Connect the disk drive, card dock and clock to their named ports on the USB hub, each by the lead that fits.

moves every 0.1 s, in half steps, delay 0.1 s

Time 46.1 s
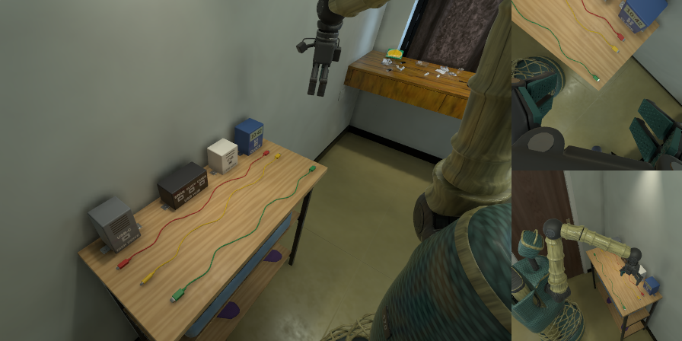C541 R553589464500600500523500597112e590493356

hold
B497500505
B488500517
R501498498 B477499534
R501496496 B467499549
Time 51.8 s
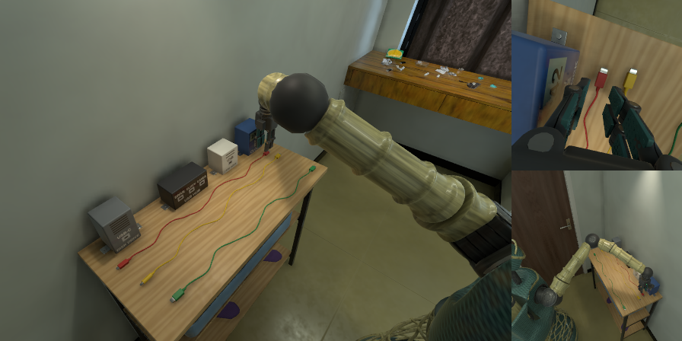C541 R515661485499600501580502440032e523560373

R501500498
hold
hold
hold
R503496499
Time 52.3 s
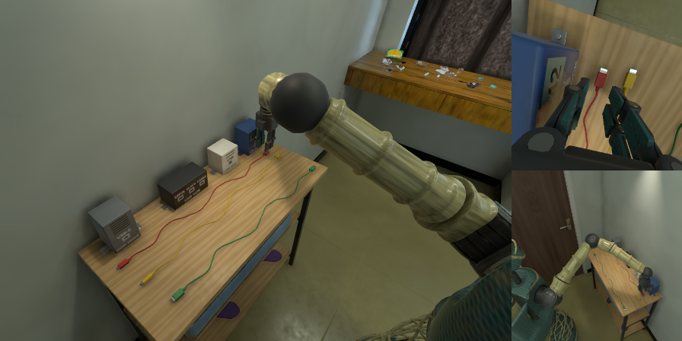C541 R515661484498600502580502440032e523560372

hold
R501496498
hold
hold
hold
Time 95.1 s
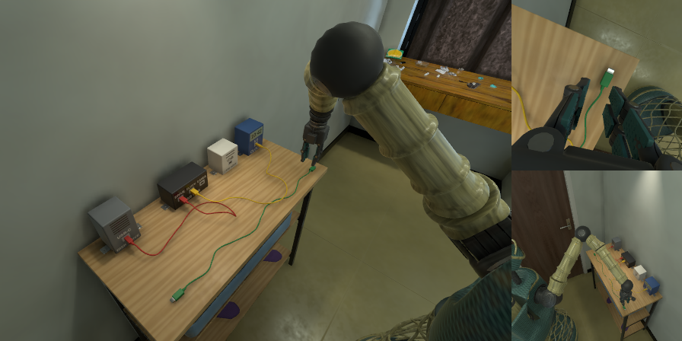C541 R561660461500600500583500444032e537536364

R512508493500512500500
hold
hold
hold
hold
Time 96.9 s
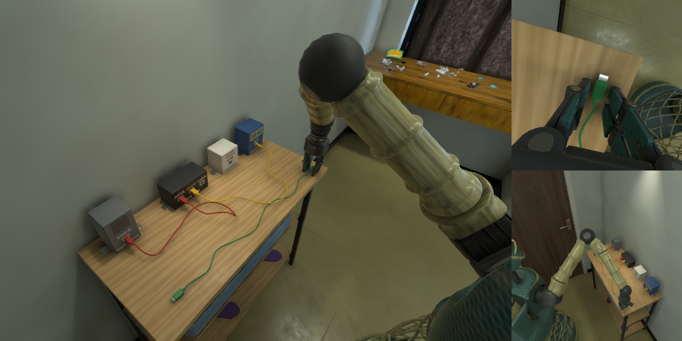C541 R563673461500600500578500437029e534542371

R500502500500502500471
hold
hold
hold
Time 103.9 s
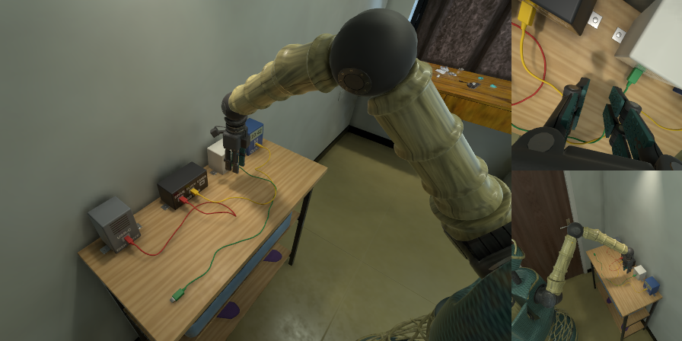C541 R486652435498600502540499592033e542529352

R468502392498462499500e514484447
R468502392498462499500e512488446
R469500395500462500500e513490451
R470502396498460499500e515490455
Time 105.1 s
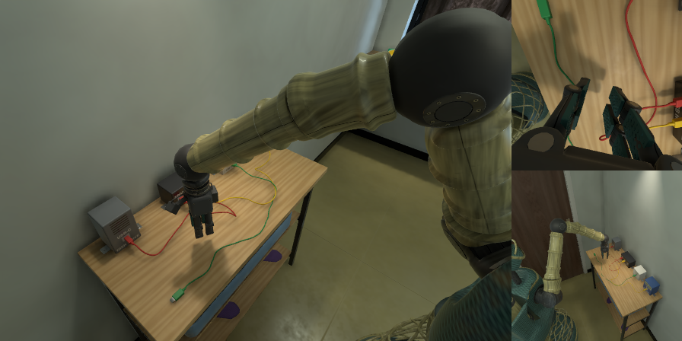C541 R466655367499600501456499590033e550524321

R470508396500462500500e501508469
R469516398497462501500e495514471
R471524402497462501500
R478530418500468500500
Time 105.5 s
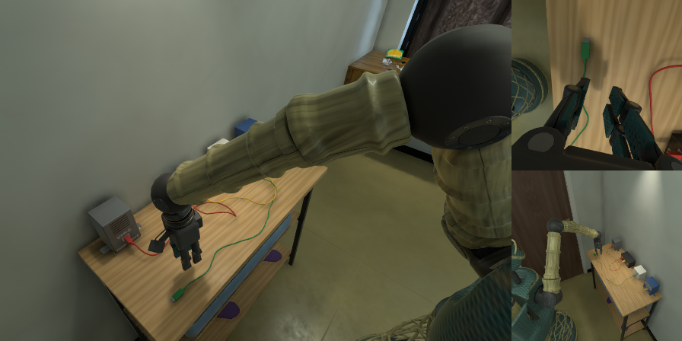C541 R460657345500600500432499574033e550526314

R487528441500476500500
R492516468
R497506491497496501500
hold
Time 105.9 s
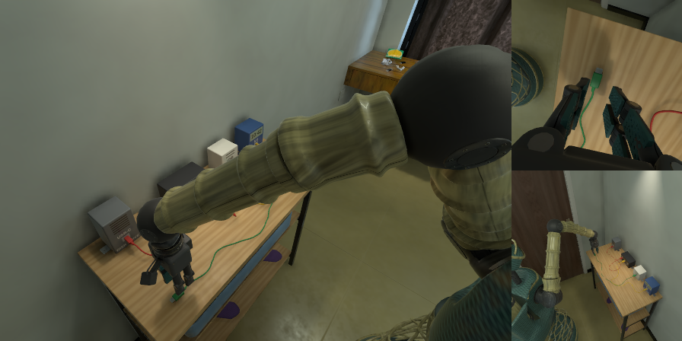C541 R457662334500600501422499563033e548529310

hold
hold
hold
R506526499500502500497
R508550496
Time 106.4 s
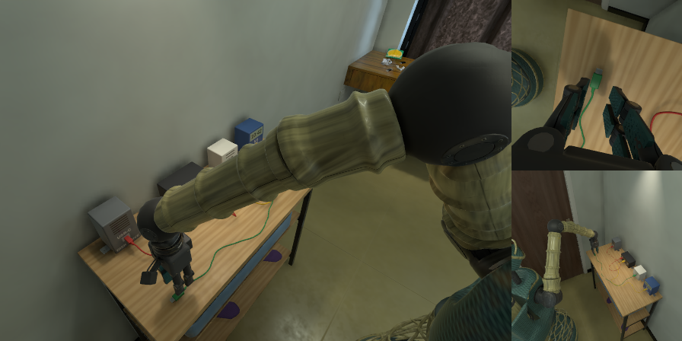C541 R457662334500600500422500563033e548529311

R506556494501502498500
R502542497e481520492
R504524498e490514493
R501508498
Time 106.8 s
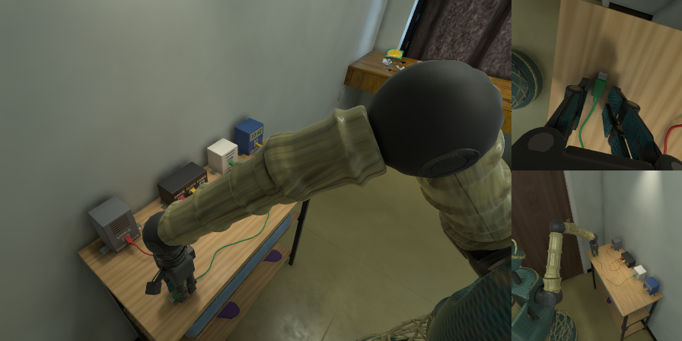C541 R458673333501600500423500564030e543534311

hold
R500502500500500500470
hold
R500500500
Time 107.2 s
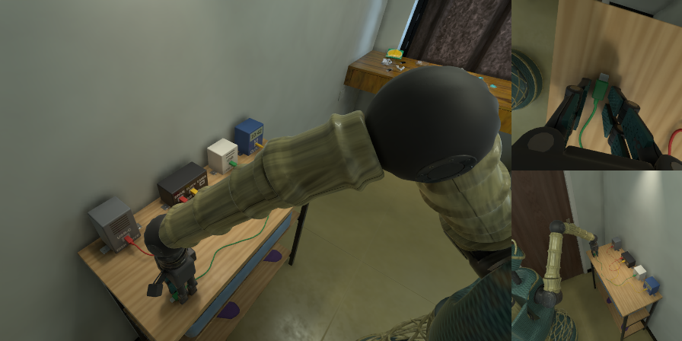C541 R458674333500600500423500564027e543534311

R500500500
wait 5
R500502500
hold
hold
R489472509
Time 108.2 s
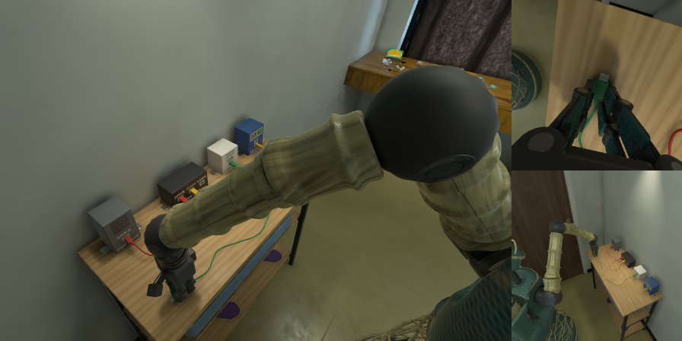C541 R458674333500600500423500564016e543534311

R478444519500504500500
R473426530500518500500
R471428536500532500500e509492494
R466434547500538500500e499500497
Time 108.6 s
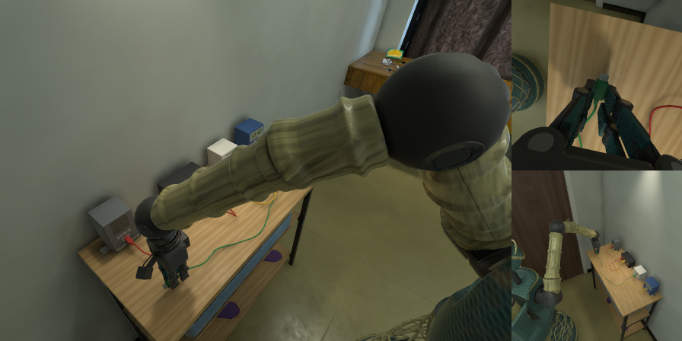C541 R454662338500600500429500570016e545532312

R465444561500540500500e492504509
R473458573500540500500e486508522
R480470580500540500500e483508525
R497482584500538500500e485506526
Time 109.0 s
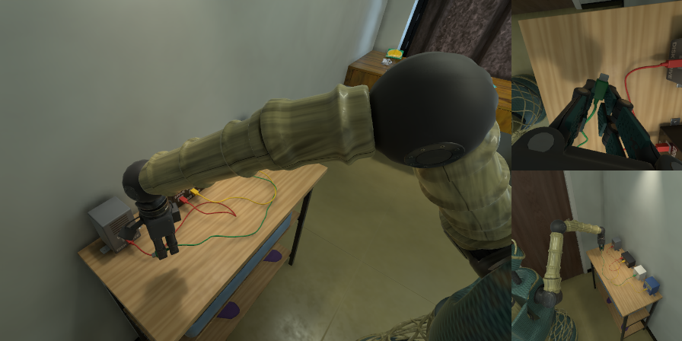C541 R447651352500600500453500588016e544532314

R514492588500538500500
R529500586500538500500
R537504582502540501500
R545508578501540498500
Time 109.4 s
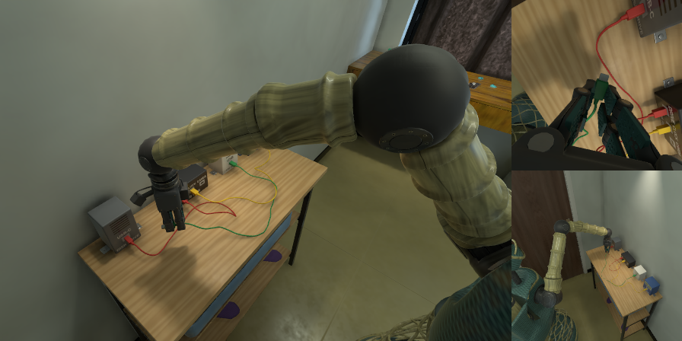C541 R450650370500600499480501598016e542532320

R546510576501538498500e497500515
R547512577500538500500e497500515
R547512577500540500500
R548510575500540500500
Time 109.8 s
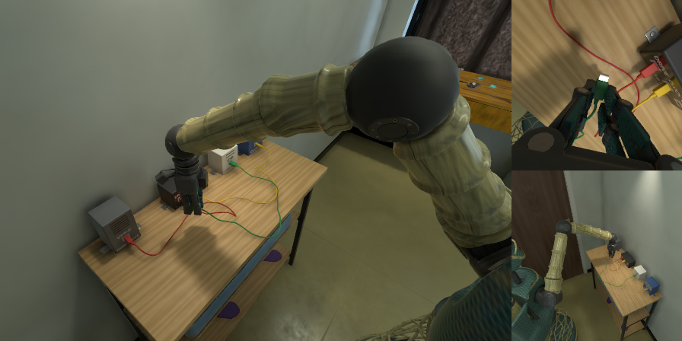C541 R460652387500600499509501600016e541532325

R548514575501538498500
R547516574501538498500
R547522574500538500500e488510526
R546532569502538501500e483516525
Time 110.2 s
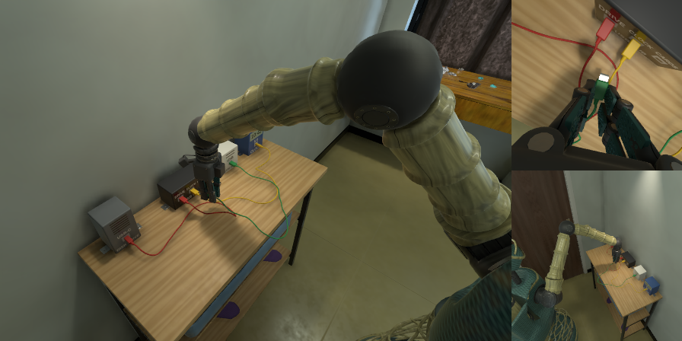C541 R470655403499600498538502593016e540532332

R542542564501538498500e478520529
R518540553501528498500e475526531
R496530543500518500500e475528527
R492516523
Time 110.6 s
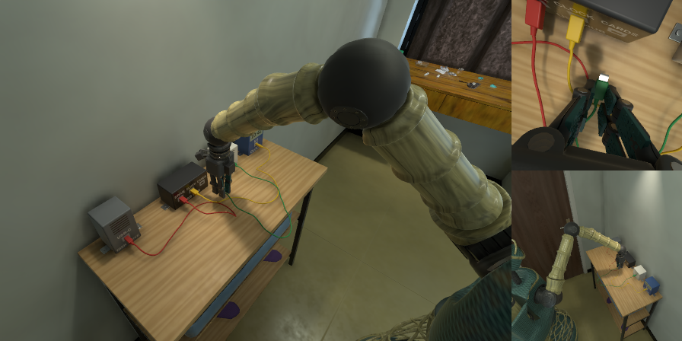C541 R476663416499600499558502581016e536536338

R496502507502502501500
R501496498
hold
hold
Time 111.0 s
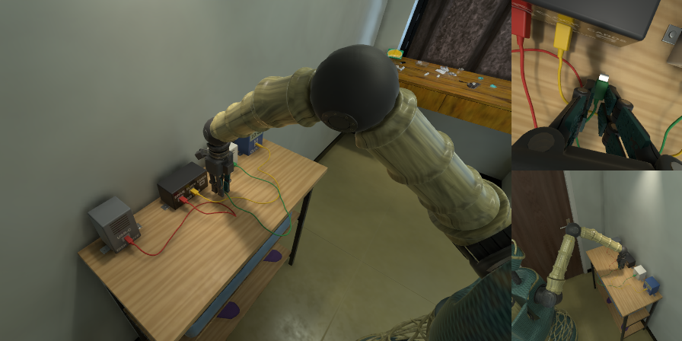C541 R475664418499600499560501580016e534538340

hold
R478500500501502498500
R457502503503504499500
R456504509
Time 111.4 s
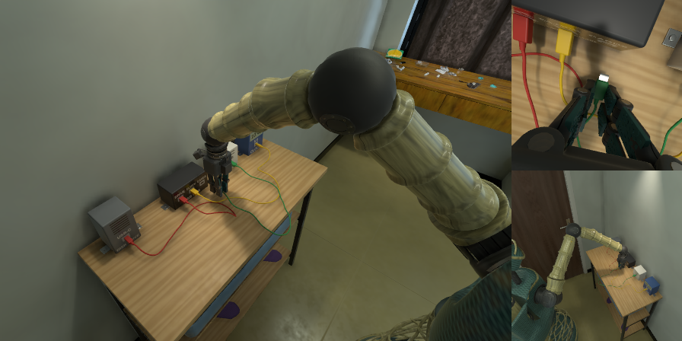C541 R472664418499600500561501579016e533539340

R468502515502500501500
R483498515
R489498509
R490498508
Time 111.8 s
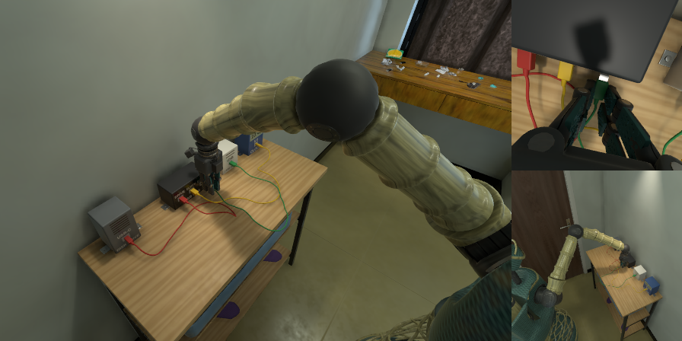C541 R466665421499600501561500579016e530543341

R491498506
R490498508
R487500508
R485500512
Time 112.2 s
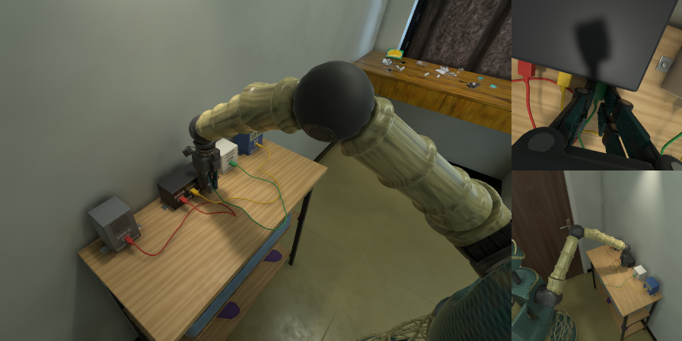C541 R464665423500600501561500579016e529545343

R481500514
R484500513
R486500510
R492500504
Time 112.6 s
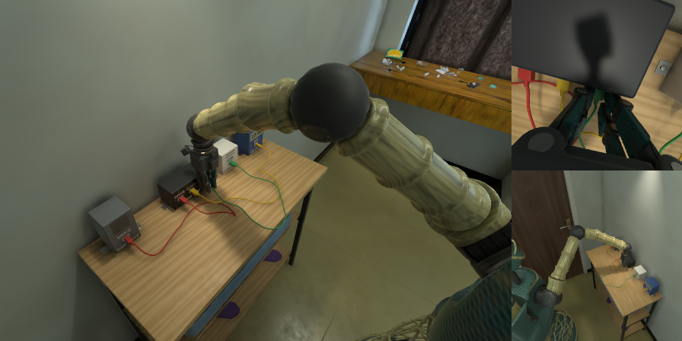C541 R463665423501600500561500579016e528546345

R500500500e502496487
R501500498
R501500498
hold
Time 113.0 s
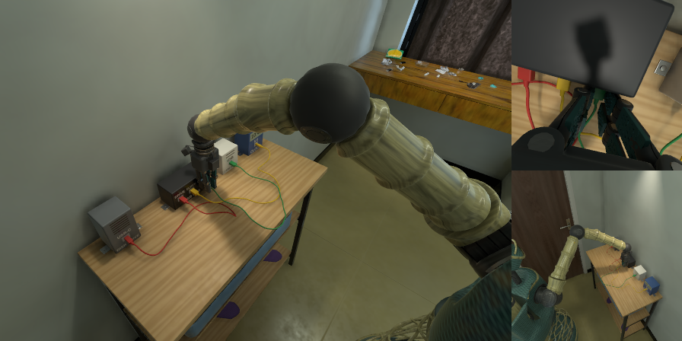C541 R463665423499600501561500579016e528545343

hold
R501500498500500500514
hold
hold
hold
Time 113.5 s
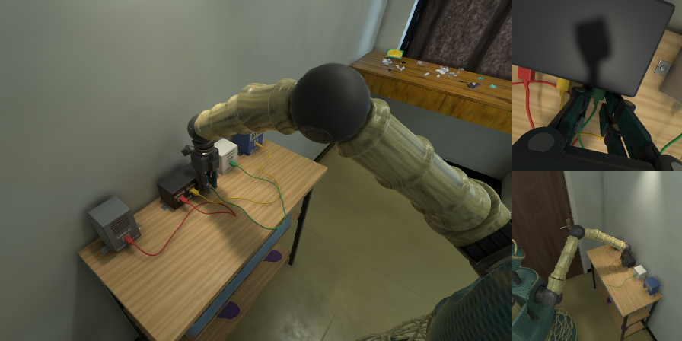C541 R463665423499600501561500579029e528545343

R504486498
R511462495
R522436493500500500540
R538420494500500500540
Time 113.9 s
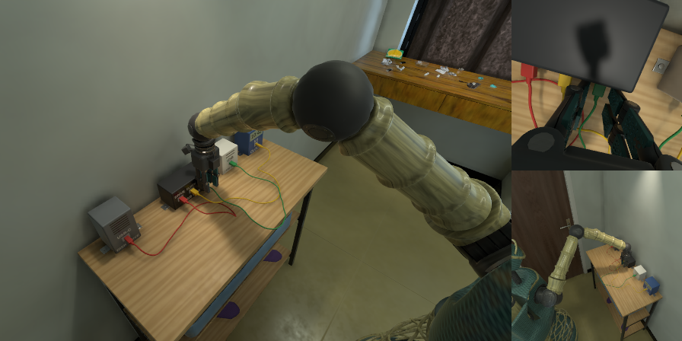C541 R464662423499600500561500579030e530543342

R554420498500500500540e545448475
R565428503500500500540
R572436507500500500540
R579440511501500498537
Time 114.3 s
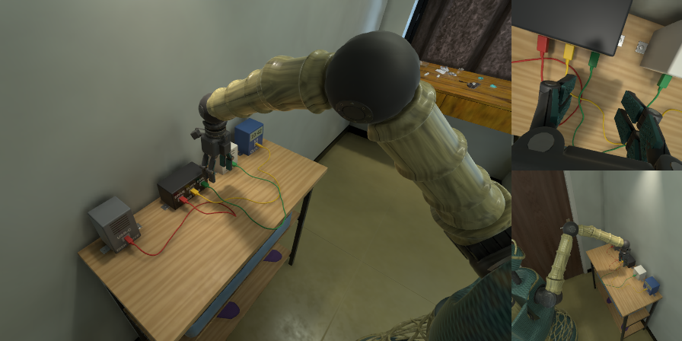C541 R474646422499600501561500579075e539532338

R576448512e545458487
R568454509e538466489
R547470505498500499500e526476493
R524486504e511490498
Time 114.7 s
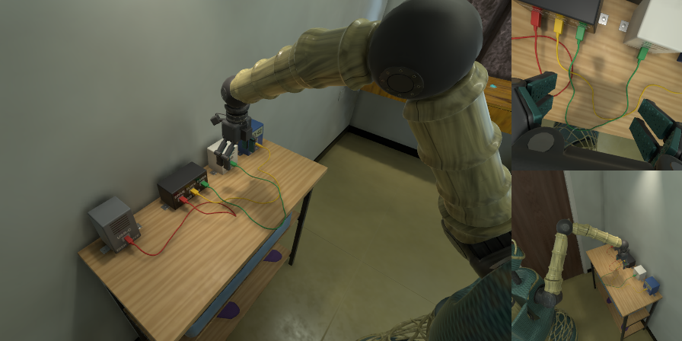C541 R490634425499600501561500579112e550522336

hold
hold
hold
hold
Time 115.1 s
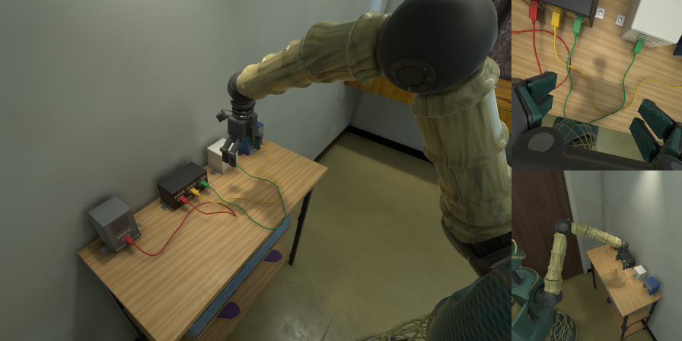C541 R493632425499600500561500579112e551520335

hold
hold
hold
hold
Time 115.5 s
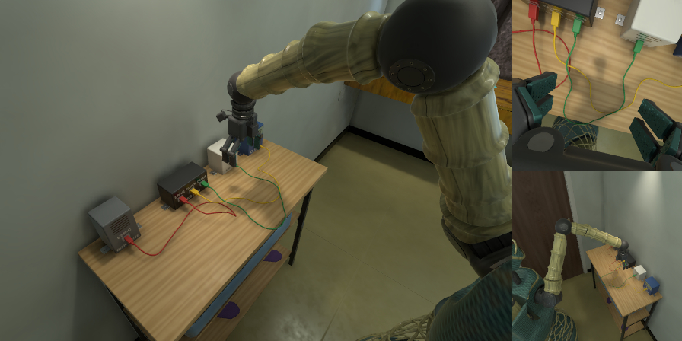C541 R493632425499600500561500579112e551521335

hold
hold
hold
hold
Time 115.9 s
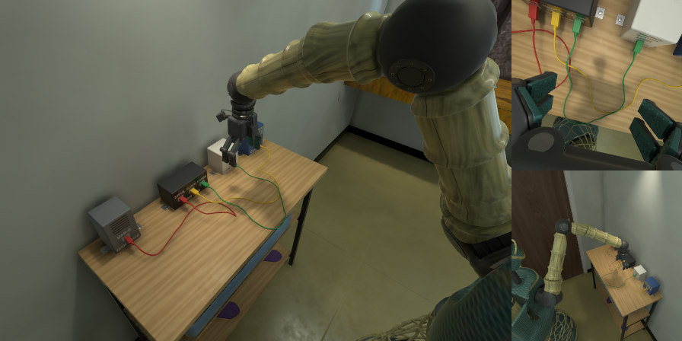C541 R493632425499600500561500579112e551521335

done
